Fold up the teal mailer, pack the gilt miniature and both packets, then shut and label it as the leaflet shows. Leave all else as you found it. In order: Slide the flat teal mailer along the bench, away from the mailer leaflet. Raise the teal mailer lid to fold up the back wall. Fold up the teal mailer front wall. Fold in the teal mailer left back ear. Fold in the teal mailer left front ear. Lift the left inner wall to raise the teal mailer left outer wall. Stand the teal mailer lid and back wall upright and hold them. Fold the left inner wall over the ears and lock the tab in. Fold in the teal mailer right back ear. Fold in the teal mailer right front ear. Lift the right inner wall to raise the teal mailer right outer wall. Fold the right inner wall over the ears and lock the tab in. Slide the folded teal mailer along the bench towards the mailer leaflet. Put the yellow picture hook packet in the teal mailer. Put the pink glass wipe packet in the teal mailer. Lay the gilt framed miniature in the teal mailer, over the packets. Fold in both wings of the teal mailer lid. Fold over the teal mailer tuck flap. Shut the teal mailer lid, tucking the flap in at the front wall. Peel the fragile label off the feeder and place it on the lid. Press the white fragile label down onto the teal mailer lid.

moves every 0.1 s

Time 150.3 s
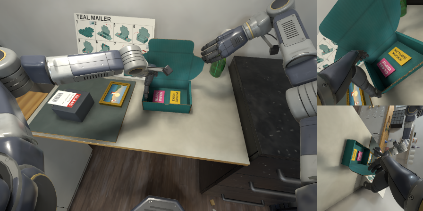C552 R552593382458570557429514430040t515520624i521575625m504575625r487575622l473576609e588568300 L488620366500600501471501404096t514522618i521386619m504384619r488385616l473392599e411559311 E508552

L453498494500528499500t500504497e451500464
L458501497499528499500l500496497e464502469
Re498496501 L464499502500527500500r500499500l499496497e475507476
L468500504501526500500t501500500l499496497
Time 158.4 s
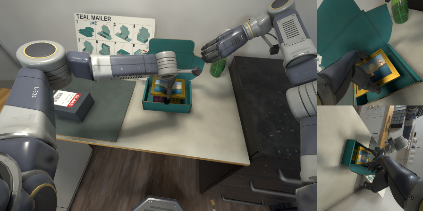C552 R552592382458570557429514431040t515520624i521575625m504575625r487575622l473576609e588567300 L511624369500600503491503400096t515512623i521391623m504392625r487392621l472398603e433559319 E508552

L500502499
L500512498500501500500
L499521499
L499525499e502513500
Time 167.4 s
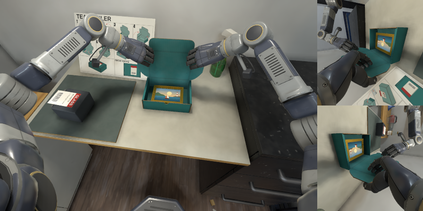C552 R541603381489572569405513472042t515518624i521575625m504575625r488575622l473576609e599585289 L482603387524571566413486547042t515483625i521426625m504426625r488425622l472423609e405573305 E508552

R493499494500518500500 L506499493500482500500t501497500e491487495
R493499494500518500500t501503500 L507499492500482500500e494486497
R491499494500517499500t501504500 L507499492500482500500t501496500e496481499
R490499494500517499500r500501500e500494503 L509499492500482500500r499499500
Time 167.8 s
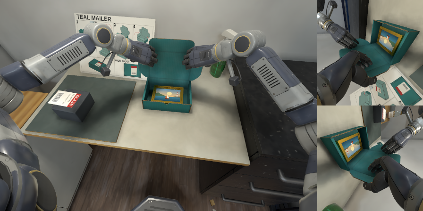C552 R539602379511572569401514501042t515518625i521575625m504575625r487574622l473576609e601585287 L484602385503571570403486518042t514482625i521426625m504426625r488426622l473424609e401566303 E508552

R489499495500518501500 L511499493500482499500t501496499r500499500
R487498496501517504500 L513498493500483496500l499499500
R486498496502514507500t501504499l499501500 L513497493500486492500
R487496497503509512500 L512496494500492487500
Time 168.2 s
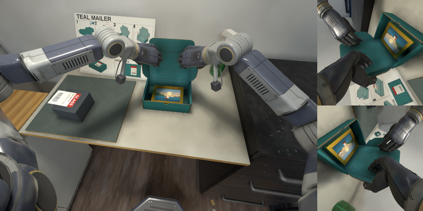C552 R534602378523572566404508525041t515519625i521575625m504575625r488575622l473576609e599585288 L488602382490571569401492494040t515481624i521426625m504426625r488425622l473423609e403558305 E508552

R488496498504503515500 L511495495501497484500t501497500l499499500
R490496498505499516500 L509495495501501483500l499500500
R491496498505496516500 L509496496501504483500
R493495499504494516500t500505500 L508496498501506483500t501495500
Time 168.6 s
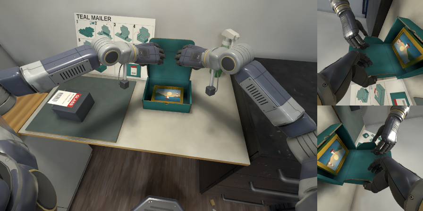C552 R529601377509572569405486526042t515518624i521575625m504575625r488575622l473577609e599595283 L492601381505571570401514494042t515482624i521426625m504425625r488425622l472423609e399568301 E508552

R494496500504494516500e499517489 L507496499500506484500
R494496502504494517500e496516491 L507496501500506484500
R495497503503495515500t500506499 L507497502500505485500t500495499
R497498502502497509500 L504498501500503491500t500494499
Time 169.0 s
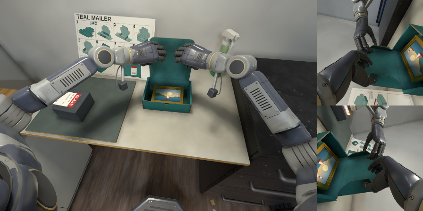C552 R526599379483566573410460516041t515519625i521575625m504575625r488575622l472577609e598602279 L497599382531566568408540503041t515482625i521426625m504425625r488425622l472423609e400585297 E508552

Ll501500500
hold
hold
R506500496499503495500t501503500 L495501496500498504500
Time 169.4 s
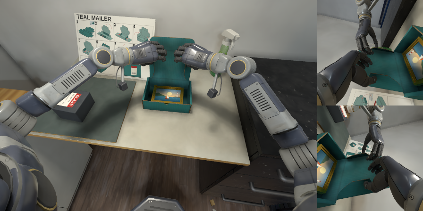C552 R525599379481565573411457515039t515521624i521575625m504575625r488575622l472577609e597603279 L497599382533565568409542504040t515480624i521426625m504425625r488425622l473423609e401588297 E508552

R512501493499505491500 L488501495500495508500e487471500
R515501493498507491500 L484500497501493510500
R516500497498508491500t500501500 L484500500500492510500t501499500
R517498503498509492500t500499500 L485498506499491508500
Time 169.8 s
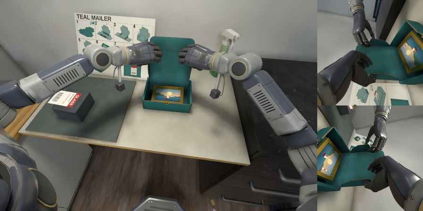C552 R532599377497569573408470525037t515523624i521575625m504575625r488575622l472577609e601599279 L490600381517569571405530495037t515478624i521426625m504425625r488425622l473423609e396573297 E508552

R518495505496510495500 L485495510497490506500t501500500
R519490501486511500500t500498500 L483490505487489503500t500502500e502470505
R519485494475512505500t500498500 L480485498475487500500t499503500
R518483490471513509500t500498500e501464519 L479482495470487498500
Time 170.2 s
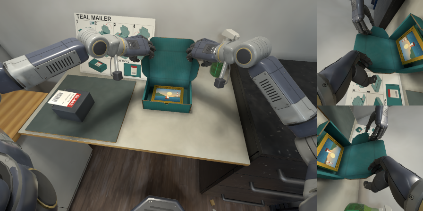C552 R540596377508582556413479545039t515521624i521575625m504575625r488575622l472577609e602591283 L482596383503582557406521474039t516479624i521426625m504425625r488425622l473423609e396560298 E508552

R518485491470513510500e499466517 L481484495469487497500
R518489494472514512500e495474515 L483489498470486494500
R517494498474515515500e494483511 L484494501471485491500
R515499501476516518500 L486499504473484488500
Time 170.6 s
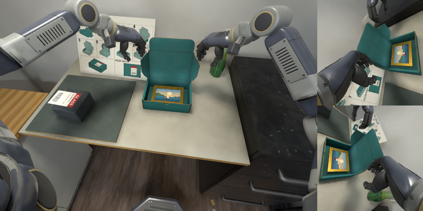C552 R548592373499599515428488569040t515520624i521575625m504575625r488575622l472577609e601579289 L474593381504599515416512447040t515480624i521426625m504425625r488425622l473423609e400554302 E508552

R514503503478517519500 L487503506474483486500
R512506504480517520500 L489507507476483485500
R511509506482518522500 L491509508478482483500
R509511507484518523500 L494510509479482481500e505518505
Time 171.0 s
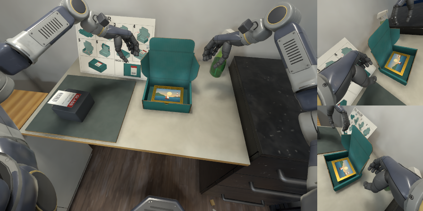C552 R552595375468594488452495588040t515520624i521575625m504575625r488575622l472577609e599581290 L470595383529594483435506424040t515480624i521426625m504425625r488425622l473423609e402560304 E508552

R506512508486518524500 L496512510481482480500e504519503
R503513510489519525500 L500514510483482478500
R500514512491519526500 L504514511485482476500
R497515512493519527500e494528490 L506515512487481475500
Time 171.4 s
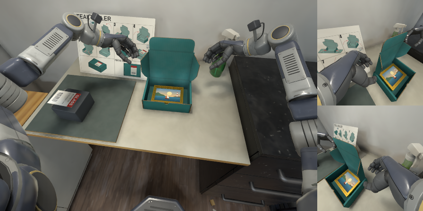C552 R552599380432572486480499598040t515520624i521575625m504575625r488575622l472577609e597590288 L471600388564572472460501409040t515480624i521426625m504425625r488425622l473423609e403571304 E508552

R495515512495517525500 L507514510489482477500
R497509506497511516500 L504509505494489486500
R499502501 L502502501499496495500
hold
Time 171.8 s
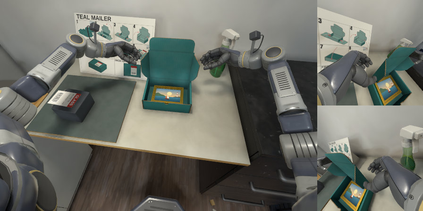C552 R550603383415552496496502600040t515520624i521575625m504575625r488575622l472577609e595599284 L474603391582553479476498403040t515480624i521426625m504425625r488425622l473423609e403581302 E508552

hold
hold
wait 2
R499499498 L501499498
hold
